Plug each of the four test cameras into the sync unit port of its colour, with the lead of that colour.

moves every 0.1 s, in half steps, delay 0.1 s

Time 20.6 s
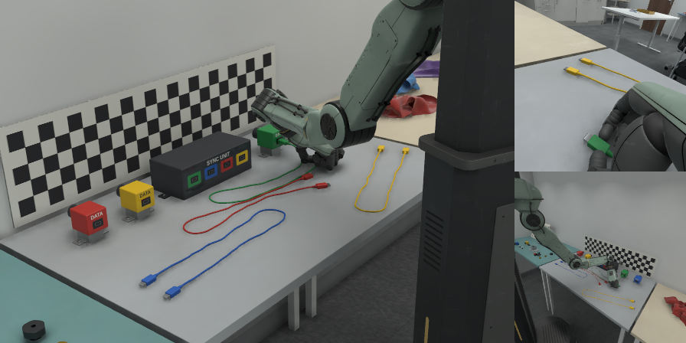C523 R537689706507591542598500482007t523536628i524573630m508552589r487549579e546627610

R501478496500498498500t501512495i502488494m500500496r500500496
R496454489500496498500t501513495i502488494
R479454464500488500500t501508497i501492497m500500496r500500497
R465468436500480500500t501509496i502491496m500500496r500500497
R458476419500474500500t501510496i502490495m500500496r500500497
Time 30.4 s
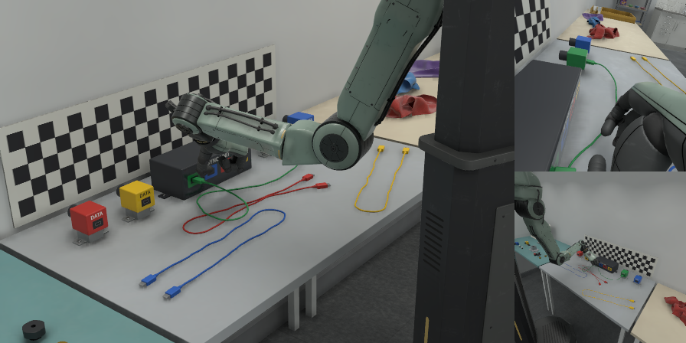C523 R471671653476592532580500560017t522531628i523582630m508553589r487548579e540622576

Re500460500
Re498460500
Re498464502
R500498500e498468502
Re498474502
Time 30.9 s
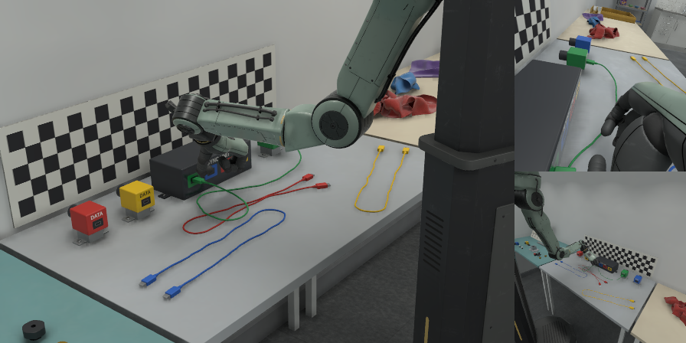C523 R471671652476592532580500560017t522531628i523582630m508553589r487548579e540611576

R500498500e498478502
Re500484500
R500498500
hold
hold
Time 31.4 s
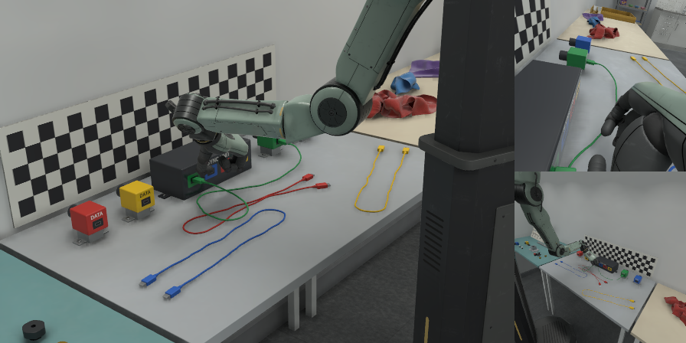C523 R471671652476592532580500560017t522531628i523582630m508553589r487548579e539606577

hold
R506500501500502500500
R529500509500510500500
R558502517500522500500
R589504528498538500500
R612506536496552497500
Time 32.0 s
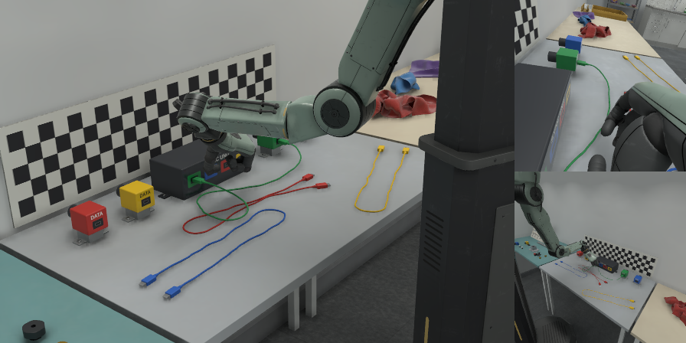C523 R478671654479592534585500553017t522531628i523582630m508553589r487548579e541607577

R620512537494562497500
R619516539494566497500
R617520539494562497500
R614522536496556499500
R589518528496540499500
